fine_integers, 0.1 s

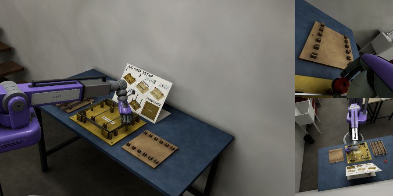R 673 5 75, 0 1 -100, -11 -99 -1, 39, tips 15 20 122, 21 75 123, 4 74 123, -13 75 119, -28 77 107. Base. Camera -5 -1280 1105, 46 73 -50, 87 -49 9
67282,527,7477,-31293,1716,-6,3911,1450,2039,12192,2134,7474,12270,436,7427,12330,-1259,7484,11929,-2757,7692,10733,0,0,0

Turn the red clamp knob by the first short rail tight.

67167,603,7540,-30727,-6207,-24,3901,1457,2144,12193,2130,7517,12290,435,7273,12282,-1257,7497,11929,-2751,7592,10746,-5,-4,0
